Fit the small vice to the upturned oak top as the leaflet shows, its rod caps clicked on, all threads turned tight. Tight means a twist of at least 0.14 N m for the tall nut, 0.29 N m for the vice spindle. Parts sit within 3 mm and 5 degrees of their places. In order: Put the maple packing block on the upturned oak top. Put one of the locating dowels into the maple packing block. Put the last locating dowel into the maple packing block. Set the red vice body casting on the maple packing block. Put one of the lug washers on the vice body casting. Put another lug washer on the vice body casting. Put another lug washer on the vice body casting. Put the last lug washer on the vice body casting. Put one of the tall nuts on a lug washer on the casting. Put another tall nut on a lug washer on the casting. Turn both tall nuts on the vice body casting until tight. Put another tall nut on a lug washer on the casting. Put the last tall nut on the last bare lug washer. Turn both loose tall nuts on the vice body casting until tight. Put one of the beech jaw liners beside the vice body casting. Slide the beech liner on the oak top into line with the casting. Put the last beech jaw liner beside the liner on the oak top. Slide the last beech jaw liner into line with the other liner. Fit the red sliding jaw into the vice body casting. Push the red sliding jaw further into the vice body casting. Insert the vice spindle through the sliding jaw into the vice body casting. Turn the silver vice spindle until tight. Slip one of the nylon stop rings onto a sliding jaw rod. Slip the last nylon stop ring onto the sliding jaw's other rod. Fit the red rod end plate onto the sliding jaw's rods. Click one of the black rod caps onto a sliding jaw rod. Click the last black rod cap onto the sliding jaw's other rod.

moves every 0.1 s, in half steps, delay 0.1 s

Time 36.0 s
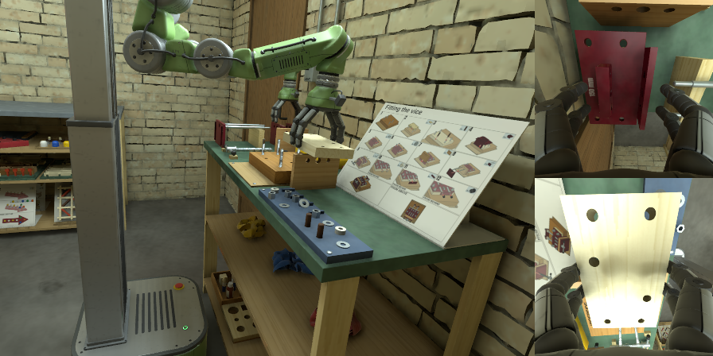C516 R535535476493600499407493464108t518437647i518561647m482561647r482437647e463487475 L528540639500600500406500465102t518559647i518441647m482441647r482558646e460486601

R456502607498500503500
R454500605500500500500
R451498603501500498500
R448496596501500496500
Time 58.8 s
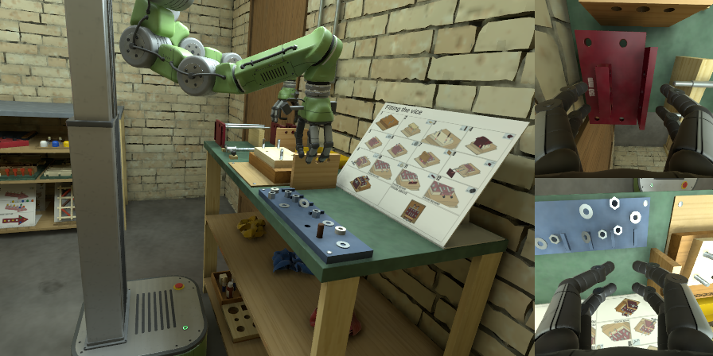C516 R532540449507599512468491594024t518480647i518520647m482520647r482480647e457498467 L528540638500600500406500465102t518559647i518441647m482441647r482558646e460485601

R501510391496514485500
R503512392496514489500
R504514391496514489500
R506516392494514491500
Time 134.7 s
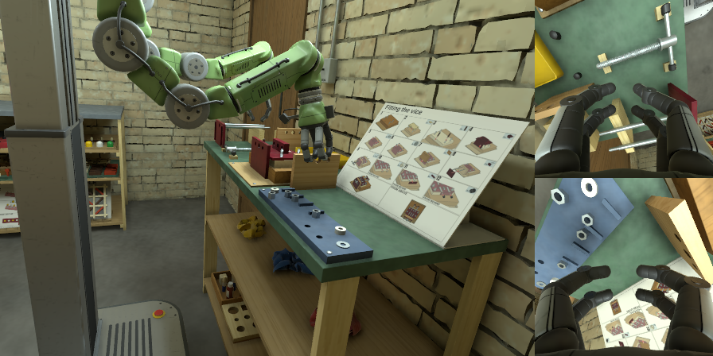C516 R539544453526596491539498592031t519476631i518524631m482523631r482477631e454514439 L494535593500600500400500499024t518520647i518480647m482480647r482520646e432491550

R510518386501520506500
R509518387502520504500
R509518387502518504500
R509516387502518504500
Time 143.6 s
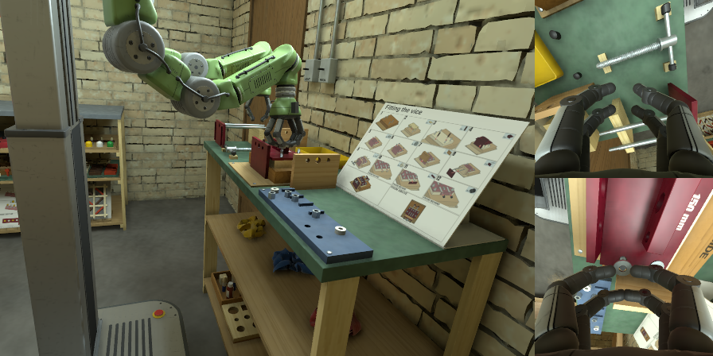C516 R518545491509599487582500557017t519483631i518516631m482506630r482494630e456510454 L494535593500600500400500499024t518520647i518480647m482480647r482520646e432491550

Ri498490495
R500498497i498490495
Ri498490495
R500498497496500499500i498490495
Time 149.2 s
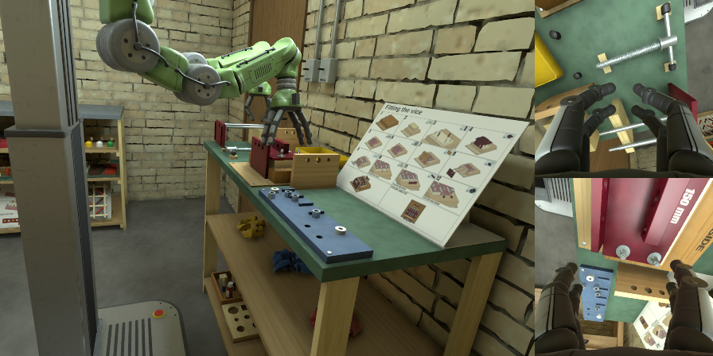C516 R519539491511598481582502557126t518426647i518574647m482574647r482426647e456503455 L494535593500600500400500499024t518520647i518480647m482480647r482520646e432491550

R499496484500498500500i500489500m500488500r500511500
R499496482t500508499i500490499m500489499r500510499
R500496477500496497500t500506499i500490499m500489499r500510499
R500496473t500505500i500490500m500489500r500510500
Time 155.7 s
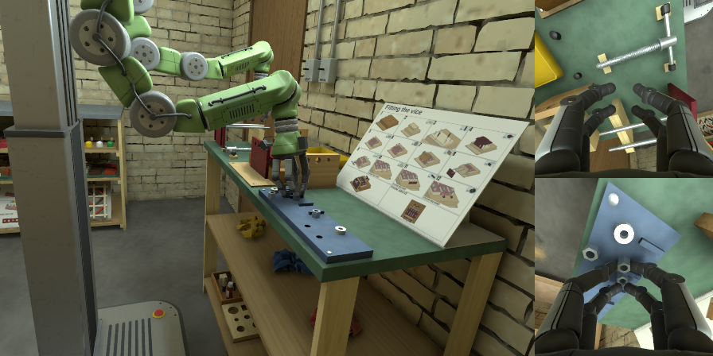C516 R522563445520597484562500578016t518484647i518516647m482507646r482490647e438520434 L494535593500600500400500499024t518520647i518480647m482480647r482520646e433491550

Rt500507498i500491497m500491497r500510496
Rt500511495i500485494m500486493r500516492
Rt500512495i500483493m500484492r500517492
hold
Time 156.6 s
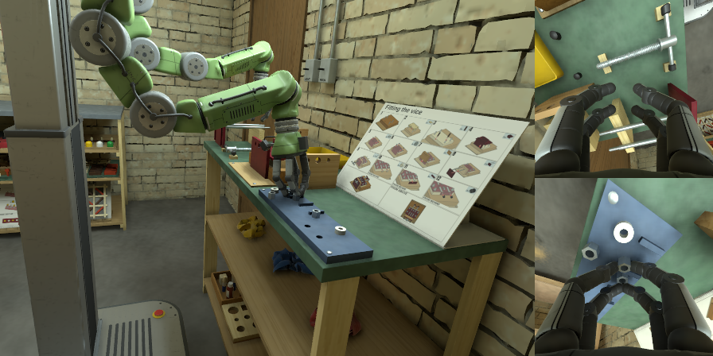C516 R523563445520597484562500578012t518487646i518515646m482504645r482492646e438520434 L494535593500600500400500499024t518520647i518480647m482480647r482520646e433491550

R487448528502488501500
R480438547502478501500t500506498i500489496m500492496r500510496
R473436570502468504500t500505498i500490496m500493497r500508496
R472440584502462504500t500507498i500489496m500491496r500510496
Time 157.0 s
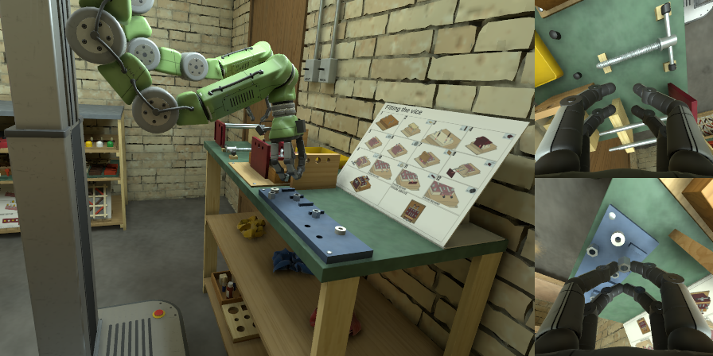C516 R520552453521597487552500585012t518487646i518515646m482504645r482493646e438517435 L494535593500600500400500499024t518520647i518480647m482480647r482520646e432491550

R476446592502458504500t500508497i500487495m500490495r500512495
R483452597502454504500t500510496i500486494m500488494r500513494
R493458600502454504500t500511495i500484493m500486493r500515492
R499462602503454502500
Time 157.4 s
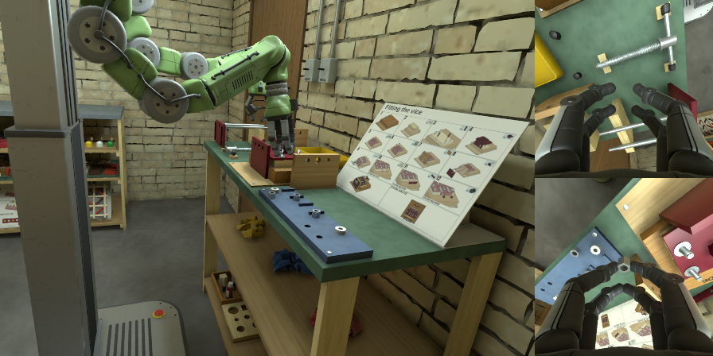C516 R516541473522597494524500597012t518487646i518515646m482504645r482493646e441512439 L494535593500600500400500499024t518520647i518480647m482480647r482520646e433491550

R501468606503454500500r500515493
R498476606503456500500
R488484606503456500500
R481490606503456500500
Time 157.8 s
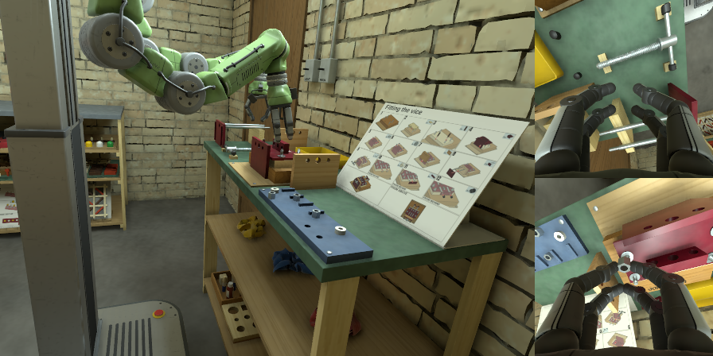C516 R516535495521598502491500600012t518487646i518515646m482504645r482493646e448508448 L494535593500600500400500499024t518520647i518480647m482480647r482520646e432491550

R474492605504458498500
R471494606504458495500
R469498599504460495500
R470502590502464497500e505490541
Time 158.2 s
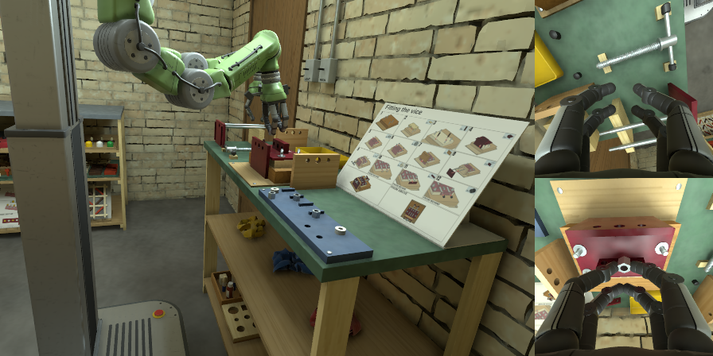C516 R511534518521597509461500592012t518487646i518515646m482504645r482493646e451506458 L494535593500600500400500499024t518520647i518480647m482480647r482520646e432491550

R475510574502470497500e503492532
R481516556502478497500e499498522
R486522532504486498500
R492520514
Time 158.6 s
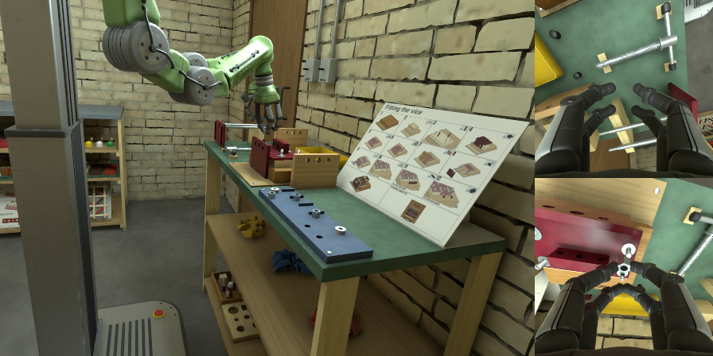C516 R506537533521597513444500583012t518487646i518515646m482504645r482493646e452504465 L494535593500600500400500499024t518520647i518480647m482480647r482520646e432491550

R499514502503498500500
Rt500507497i500489496m500491496r500510495
R500500497t500504499i500493498m500495498r500505498
hold
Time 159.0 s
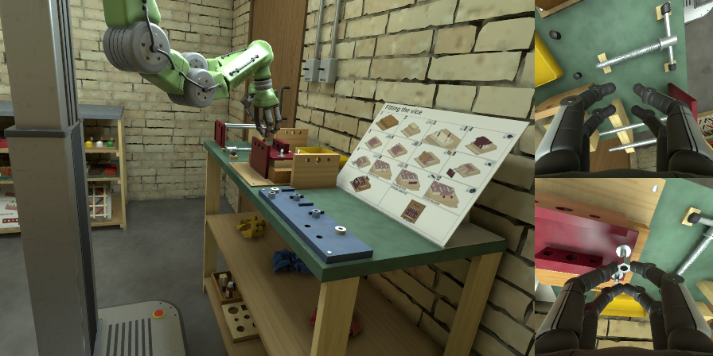C516 R506540535521597515443499582012t518486646i518515646m482505645r482493646e451505465 L494535593500600500400500499024t518520647i518480647m482480647r482520646e432491550

hold
Rt500505498
hold
R496500495500498493500
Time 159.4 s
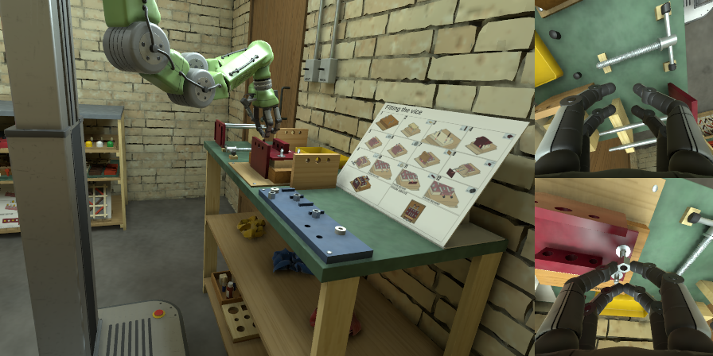C516 R506540535521597515443499582013t518486647i518515646m482505646r482493646e451505465 L494535593500600500400500499024t518520647i518480647m482480647r482520646e432491550

R496502495500498487500
R494502495501498486500
R494500495501498488500
R495500496500498493500
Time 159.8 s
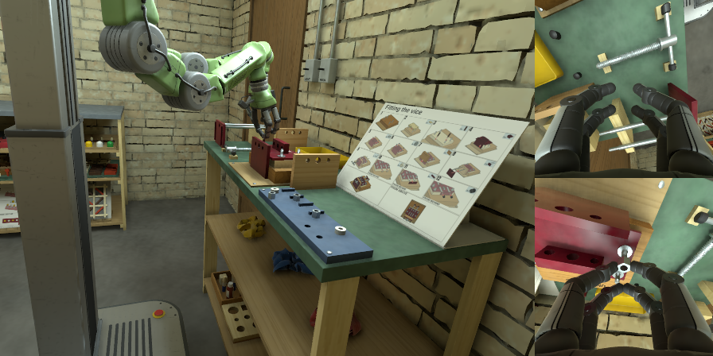C516 R505540534528595516442504581013t518486647i518515646m482505646r482493646e449507464 L494535593500600500400500499024t518520647i518480647m482480647r482520646e432491550

hold
R500500497501500498500
hold
hold
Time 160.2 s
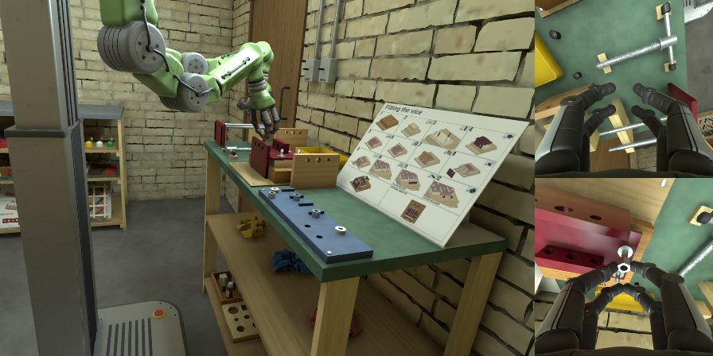C516 R505541534530594516441505581013t518486647i518515646m482505646r482493646e447508463 L494535593500600500400500499024t518520647i518480647m482480647r482520646e432491550

hold
hold
R501498498502502501500
hold
R500500497
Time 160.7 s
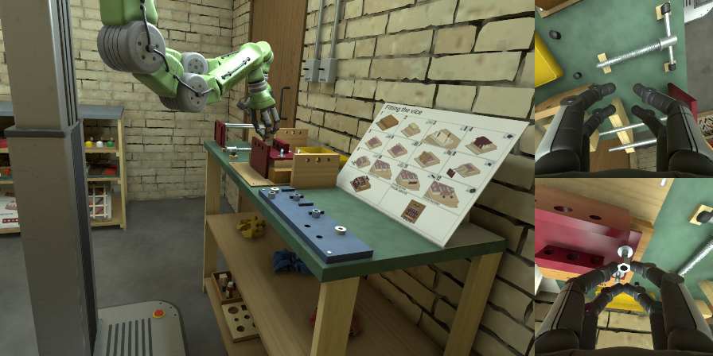C516 R505540534530594517442504581013t518486647i518515646m482505646r482493646e448508463 L494535593500600500400500499024t518520647i518480647m482480647r482520646e432491550

R498504496
R498508496
R498512499
R498514499
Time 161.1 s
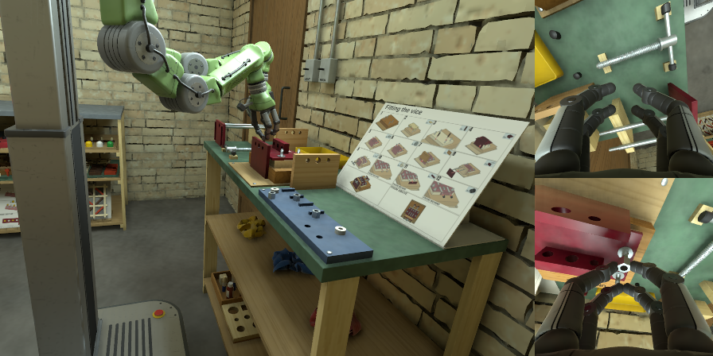C516 R505542534530594517442504581013t518486647i518515646m482505646r482493646e447509462 L494535593500600500400500499024t518520647i518480647m482480647r482520646e432491550

R500514497
R500512497
R500508497
hold
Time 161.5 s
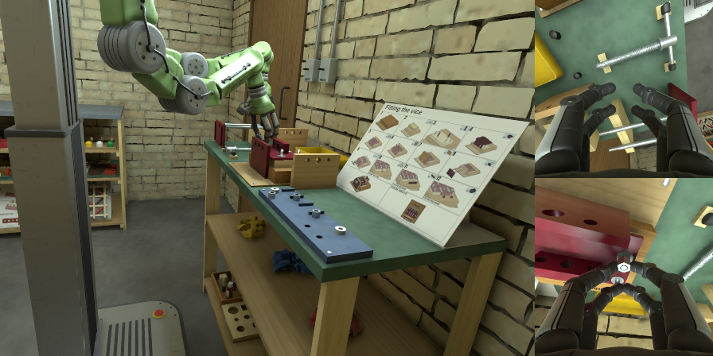C516 R505545534530594517442504581013t518486646i518515646m482505646r482493646e447510462 L494535593500600500400500499024t518520647i518480647m482480647r482520646e432491550

Rt500506498i500491497m500493497r500508497
Rt500507497i500490496m500492496r500510496
Rt500506498i500491497m500493497r500508497
Rt500502499i500497499m500498499r500502499
Rt500499500i500501500m500501500r500499500
Rt500498500i500502500m500501500r500498500
Rt500498500i500502500m500502500r500498500
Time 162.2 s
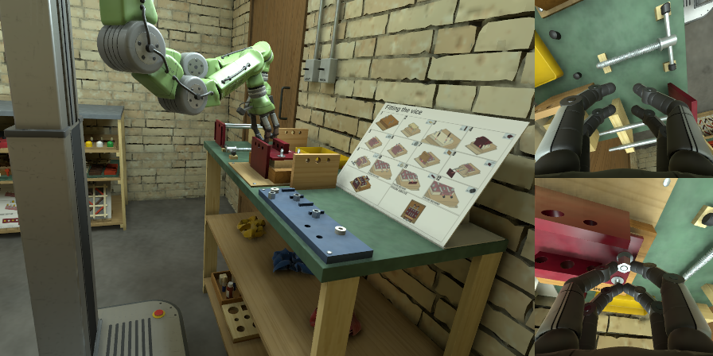C516 R505545534530594517442504581015t518485646i518516646m482506646r482492646e447510462 L494535593500600500400500499024t518520647i518480647m482480647r482520646e433491550

Rt500497500i500502500m500503500r500497500
R498494496t500494500i500505500m500508500r500493500
R498480496t500496500i500505500m500512500r500490500
R498464493500498500500t500498500i500503500m500511501
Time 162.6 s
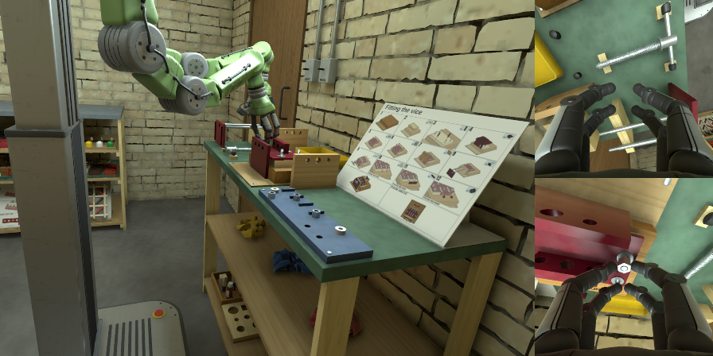C516 R506545534530594517442504581021t518482646i518519646m482509646r482489646e447510462 L494535593500600500400500499024t518520647i518480647m482480647r482520646e432491550

R498456479497488500500i500500501
R499460457493478502500i500498500
R501472428489462504500
R502484404485450506500i500499500m500501500
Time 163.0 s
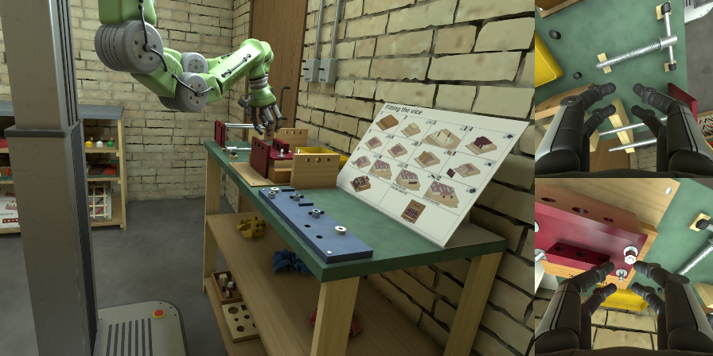C516 R505537530528594517436505576025t518480646i518521647m482519647r482481646e447508460 L494535593500600499400500499024t518520647i518480647m482480647r482520646e432491550

R501496391484442508500
R502502387486438509500
R504508388488436509500
R504512388491436508500
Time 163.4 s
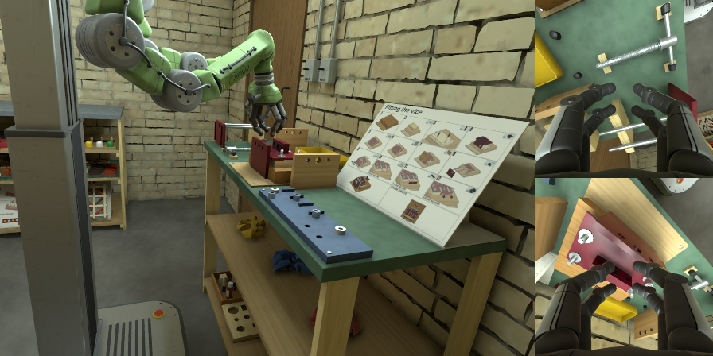C516 R505536509516597517411507544024t518480647i518520647m482520647r482480646e445507449 L494535593500600500400500499024t518520647i518480647m482480647r482520646e432491550

R506516388493436510500
R508520389494434511500
R507530390497432510500
R506536392498434509500
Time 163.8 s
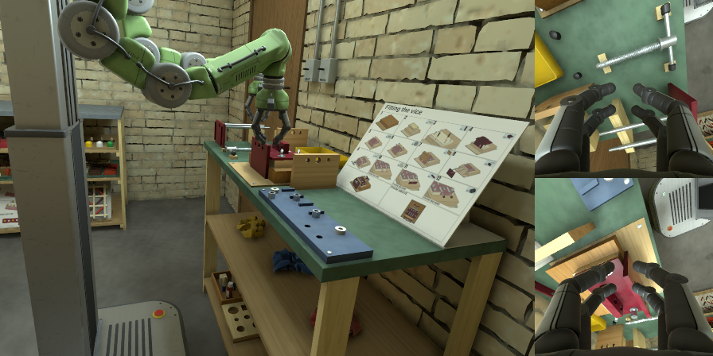C516 R506539486502598517400502498024t518480647i518520647m482520647r482480646e442503439 L494535593500600499400500499024t518520647i518480647m482480647r482520646e432491550

R501536391502436507500
R500534393505438506500
R496532398506444505500
R496530408506450502500
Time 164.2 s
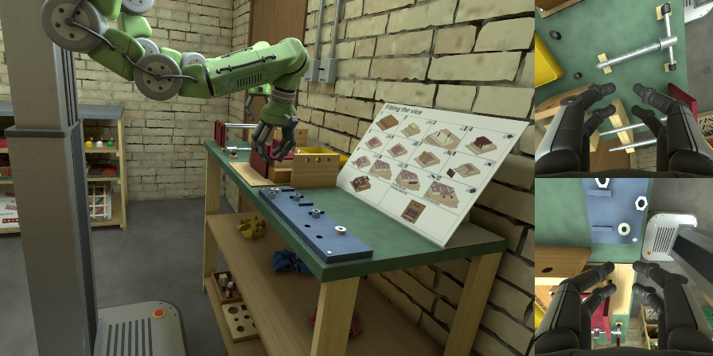C516 R507546464488598518412498453024t518480647i518520647m482520647r482480646e440499434 L494535593500600500400500499024t518520647i518480647m482480647r482520646e432491550

R496532425504460501500
R496534442504472501500
R496532465503484500500
R498526483501492498500
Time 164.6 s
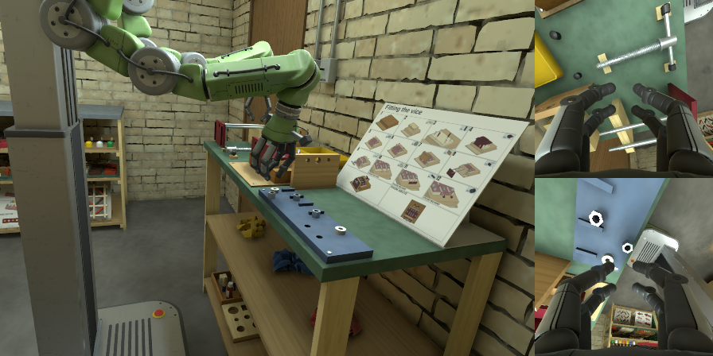C516 R506553448481597518429500429024t518480647i518520647m482520647r482480646e441497431 L494535593500600500400500499024t518520647i518480647m482480647r482520646e433491550

R498514496
hold
R498500499
hold
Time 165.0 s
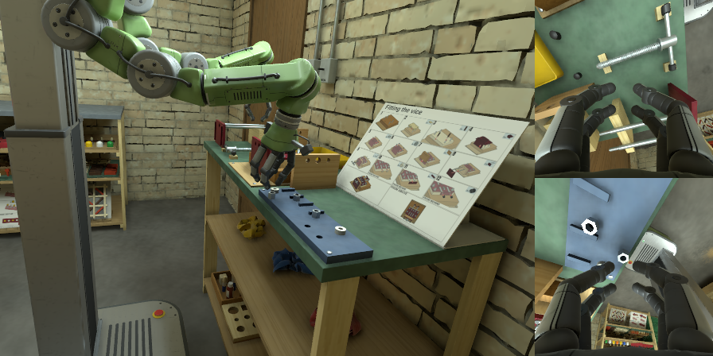C516 R506557446481597518432500427024t518480647i518520647m482520647r482480646e440499431 L494535593500600500400500499024t518520647i518480647m482480647r482520646e433491550

hold
hold
R497514500
R497528500499500502500
R498532499
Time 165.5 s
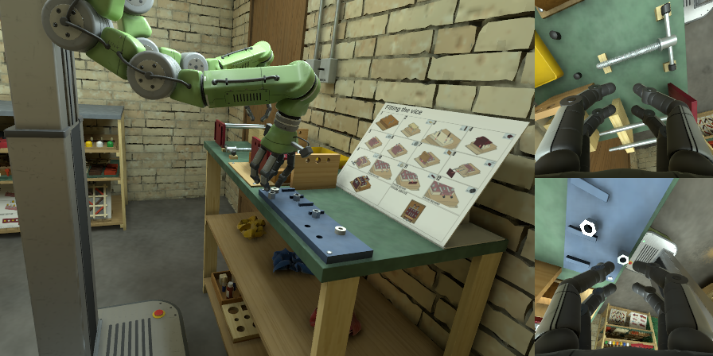C516 R506559446481597518432500427024t518480647i518520647m482520647r482480646e440499431 L494535593500600500400500499024t518520647i518480647m482480647r482520646e433491550

R500524500
R498514499
hold
hold
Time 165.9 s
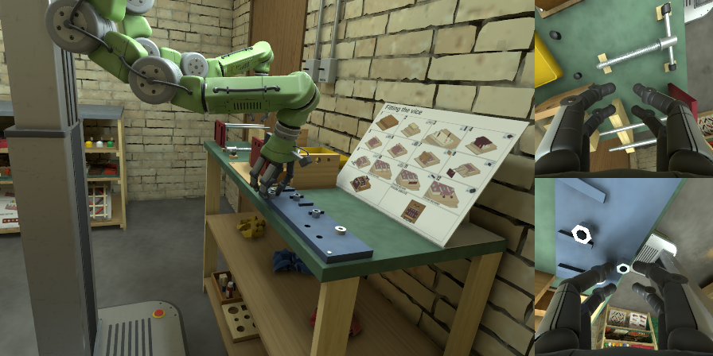C516 R506563446480596517432499427024t518480646i518520647m482520647r482480646e441502431 L495535593500600500400500499024t518520647i518480647m482480647r482520646e433491550

hold
Rt500502500i500497500m500497500r500502500
Rt500505500i500495500m500495500r500505500
Ri500495500m500495500
Rt500505500i500495500m500495500r500505500
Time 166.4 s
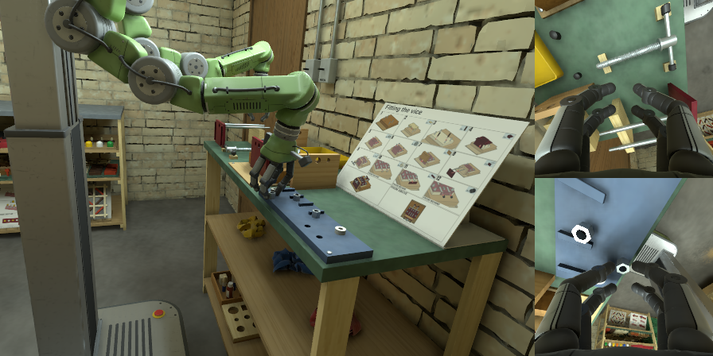C516 R506563446480597517432499427020t518482646i518518647m482518647r482482646e441502431 L494535593500600500400500499024t518520647i518480647m482480647r482520646e433491550

Rt500505500i500495500m500495500r500505500
Rt501500500i500499500m500495500r500505500
Rt500499500m500495500r500505500
Rm500495500r500505500
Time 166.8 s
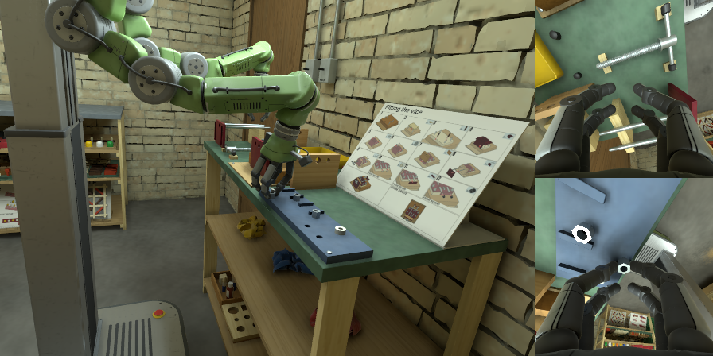C516 R506563446481597517432499427015t519485647i518516647m482512647r482488647e441502431 L494535593500600500400500499024t518520647i518480647m482480647r482520646e433491550

Rm500495500r500505500
Rm500495500r500505500
Rt500503499i500495499m500497499r500503499
Rt500507498i500489496m500492496r500508496
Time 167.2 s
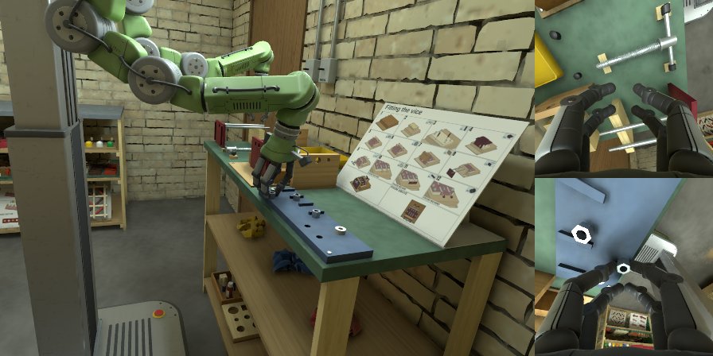C516 R506563446481597517432499427016t518484647i518516647m482507647r482493647e441502431 L494535593500600500400500499024t518520647i518480647m482480647r482520646e433491550

Rt500511496i500484494m500487493r500513493
Ri500485493m500487493
Rt500511495i500484493m500487493r500513493
Rt500512495m500487493
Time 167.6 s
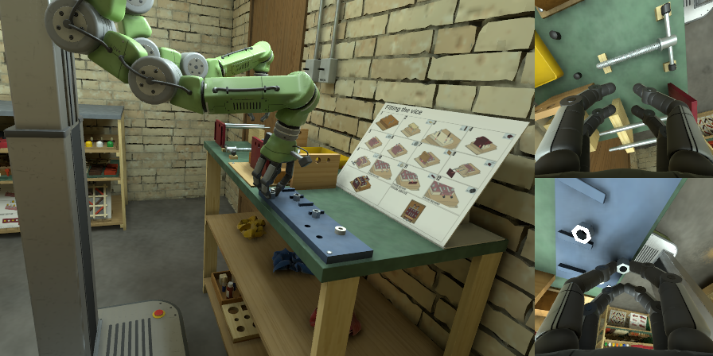C516 R506563446481597517432499427012t518485647i518514647m482505646r482494646e441502431 L494535593500600500400500499024t518520647i518480647m482480647r482520646e433491550

Rm500486493
Rr500513493
Ri500484493r500514493
R498496499t500512495i500483493 L498498496500498500500
R499482502498502499500m500485493 L500498477499488502500
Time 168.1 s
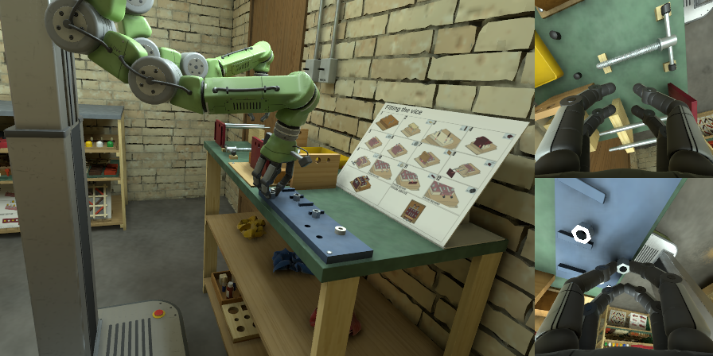C516 R506563446481597517432499427012t518486646i518513646m482505646r482494645e441502431 L494535593500600500400500498024t518520647i518480647m482480647r482520646e432491550

R499464504498506499500 L502498454498476503500
R504452518494524498500 L503496425495460506500
R509450534490546497500 L506494405496448509500
R513456547487562498500 L507496390494440511500
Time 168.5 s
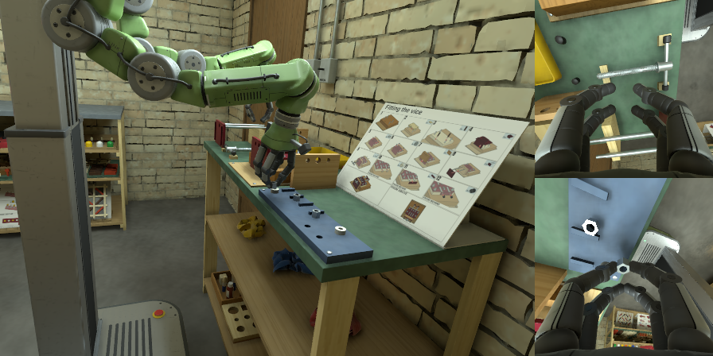C516 R507555448484597516423498436012t518486646i518513646m482505646r482494645e440500431 L495535581497600497403496477024t518520647i518480647m482480647r482520646e432489546

R512466554488570499500 L508498386496438512500
R513470557490572497500 L508498386496436512500
R513474557491572496500 L509498387496436515500e503474465
R511476556492574494500e507510508 L507502390496438515500e508486469
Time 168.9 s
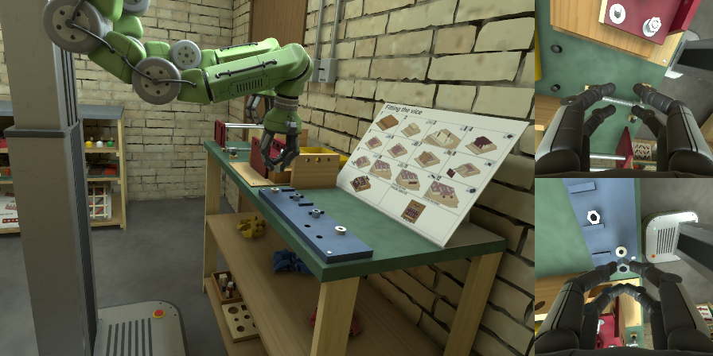C516 R510548460493599513402496481012t518486646i518513646m482505646r482494645e441502433 L497534557491599493424488437024t518520647i518480647m482480647r482520646e430483537

R508476553494574495500e502500507 L506506398498444513500e509496472
R508474553498574493500e504494508 L505514416499454512500e510504477
R508474553499574492500e502496507 L502522437498466509500e509508484
R509476554500576493500 L501526461499478504500
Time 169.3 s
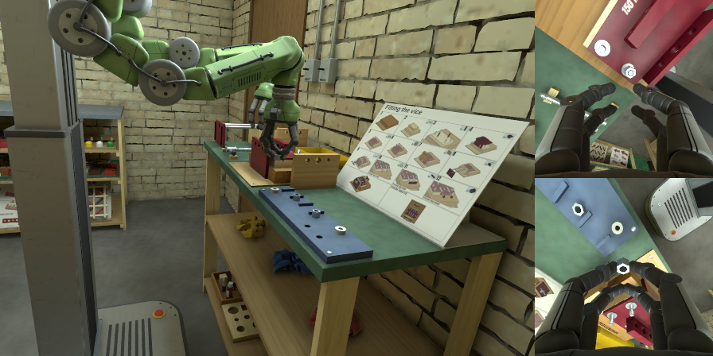C516 R513544471504599510406501534012t518486646i518513646m482505646r482494645e442503436 L498537538485598488453482413024t518520647i518480647m482480647r482520646e431482531

R511476556503576492500 L499524482
R513478557504574491500 L499514494500496500500
R514478555506572489500
R513480552508570489500
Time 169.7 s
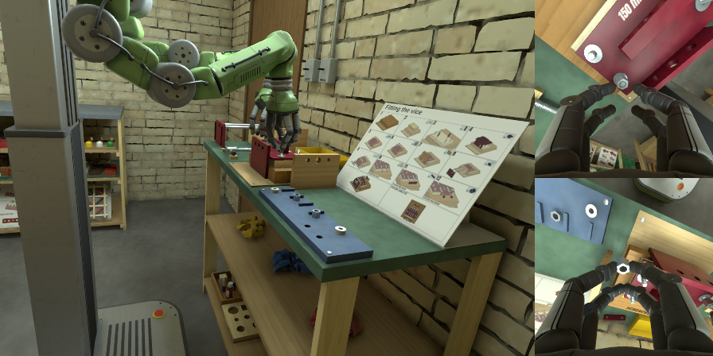C516 R516539483515599506438505578012t518486646i518513646m482505646r482494645e445504441 L498541534485598487461482410024t518520647i518480647m482480647r482520646e432484529

R513484550510568490500
R511496543510560490500
R508506536509548492500
R505516524506530495500 L498500499
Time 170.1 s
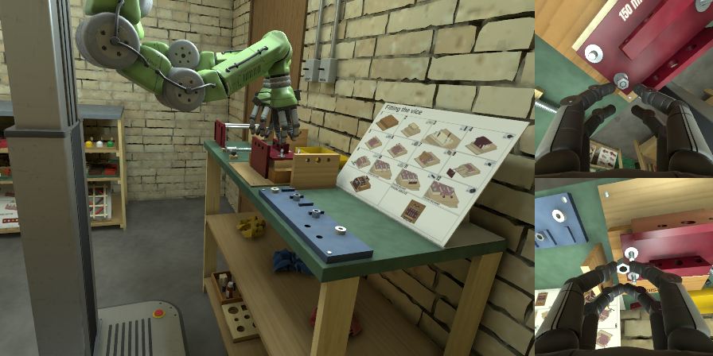C516 R519537493524597502480503598012t518486646i518513646m482505646r482494645e448506447 L498541534485598487460482410024t518520647i518480647m482480647r482520646e432484530

R502520511505516496500
R499514502
hold
R497500498
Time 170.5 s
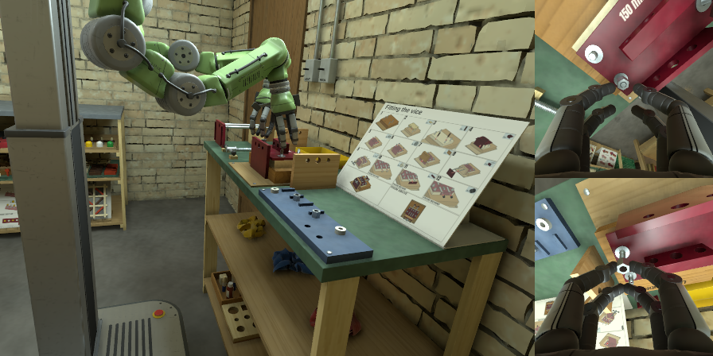C516 R520540495526597502491500600012t518486646i518513646m482505646r482494645e448509448 L498541534485598487460482410024t518520647i518480647m482480647r482520646e432484530

hold
hold
Re513528512
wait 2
R498500499
R498502499499500502500
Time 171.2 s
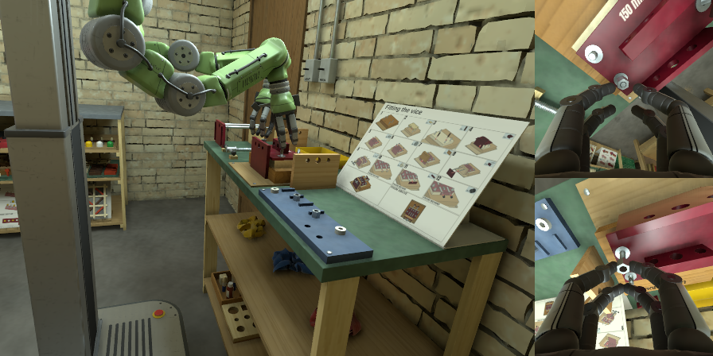C516 R520541495526597503490500600012t518486646i518513646m482505646r482494645e448509448 L498541534485598487460482410024t518520647i518480647m482480647r482520646e432484530

hold
hold
hold
hold
hold
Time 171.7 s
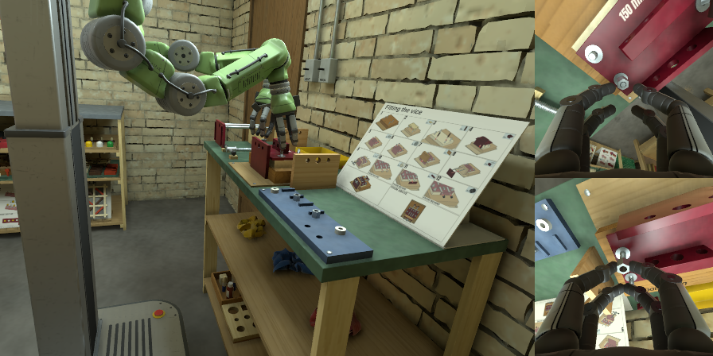C516 R520541495525597502490501600012t518486646i518513646m482505646r482494645e449509448 L498541534485598487460482410024t518520647i518480647m482480647r482520646e432484530

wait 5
R496500499501500498500
R496506499
R497510498
R498512499
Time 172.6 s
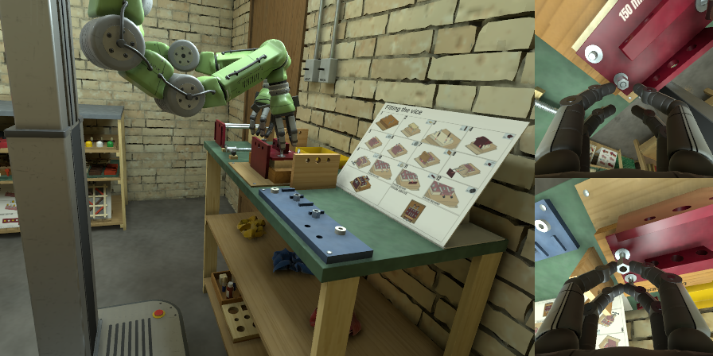C516 R520542495526597502490500600012t518486646i518513646m482505646r482494645e448509448 L498541534485598487460482410024t518520647i518480647m482480647r482520646e432484530

R498512499
R498514499
R498514499
hold
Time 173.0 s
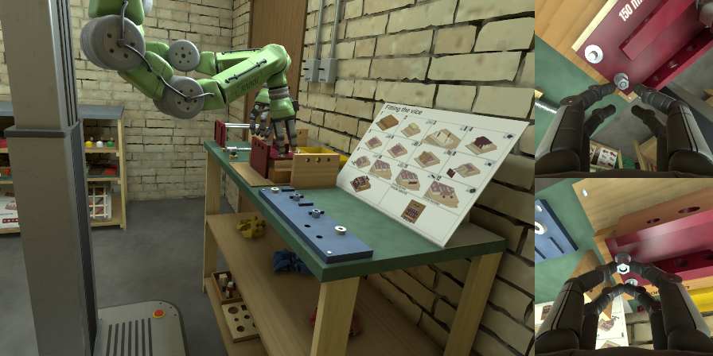C516 R520545495526597502490500600012t518486646i518513646m482505646r482494645e448510447 L498541534485598487460482410024t518520647i518480647m482480647r482520646e432484530

hold
hold
hold
Rt500507498i500492497m500492497r500507497 L497508500t500499500m500501500
R498502499502500501500t500501500i500499500m500499500r500501500 L496518499
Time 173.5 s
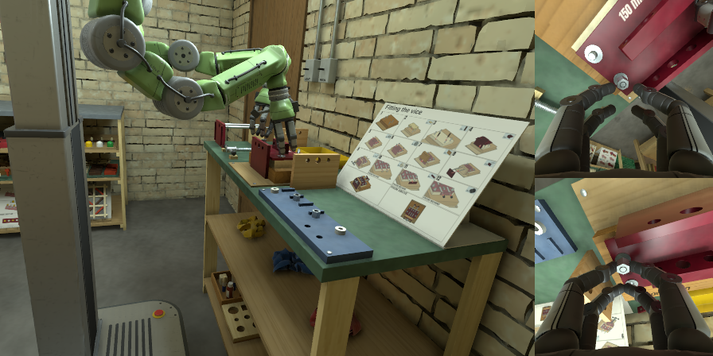C516 R520545495526597502490500600012t518486646i518513646m482505646r482494645e448511447 L498541534485598487460482410024t518520647i518480647m482480647r482520646e432484530

R500502500506500509500t500499500i500501500m500501500r500499500 L496524499499502502500
R501502498508498519500t500498500i500502500m500502500r500499500 L497520498
R502502497512498524500t500498499m500502499r500498499 L498512499
R504500495515498526500t500498500i500503500m500502500r500497500
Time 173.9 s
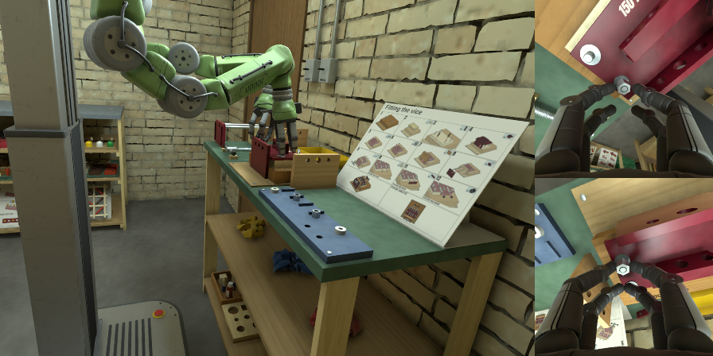C516 R520546495517598507490495599016t518483647i518515647m482507646r482492646e450510448 L498546534484598486460481410023t518519647i518480647m482481647r482520646e432486530

R502498497515498526500t500495500i500505500m500510500r500490500
R501498496512498521500t500497500i500503500m500511501r500490501
R500498497506498512500t500499500
R498498499
